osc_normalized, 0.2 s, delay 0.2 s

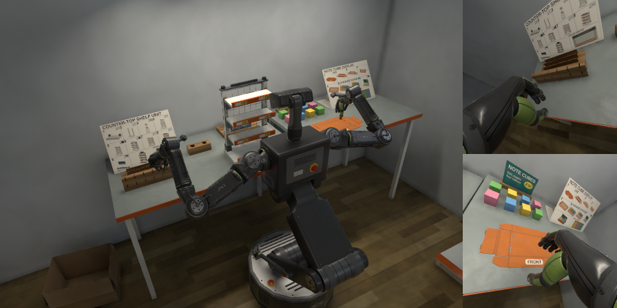R 324 -540 934, 8 3 -100, 89 -46 6, 68, tips 15 7 124, 21 89 125, 4 90 125, -13 90 121, -27 86 110. L 292 579 943, 9 3 -100, -86 -50 -9, 16, tips 15 -32 124, 23 -62 125, 6 -63 125, -10 -40 66, -22 -39 60. Base. Camera -1017 736 1798, 78 -32 -53, -42 -91 -7

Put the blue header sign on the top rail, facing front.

[0.187, 0.216, -0.030, 0.100, -0.025, 0.073, 0.33, 0.000, 0.028, 0.000, 0.000, -0.048, 0.000, 0.000, -0.048, 0.000, 0.000, -0.050, 0.000, 0.000, -0.027, 0.000, 0.000, 0.000, 0.000, 0.000, 0.000, 0.000, 0.67, 0.000, 0.000, 0.000, 0.000, 0.000, 0.000, 0.000, 0.000, 0.000, 0.000, 0.000, 0.000, 0.000, 0.000, 0.000, 0.000, 0.000, 0.000]
